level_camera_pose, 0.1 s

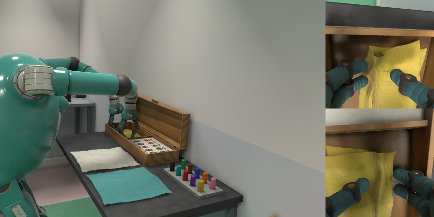R -157 462 1545, -1 100 1, -88 -1 -48, 31, tips 0 -22 146, 12 26 147, -12 26 147. L -227 464 1696, 19 98 10, 86 -21 47, 29, tips 0 23 146, 12 -24 147, -12 -23 147. Base. Camera 508, 1 19 98, 100 -6 0
R461616636499600501412499452031t500500500i500500500m500500500 L443616674519598510586479547029t500500500i500500500m500500500 B500500500

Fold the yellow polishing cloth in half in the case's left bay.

R460611636499600501412500452032i500501501m500500501 L443611674516598509586482547027i500502500m500502500
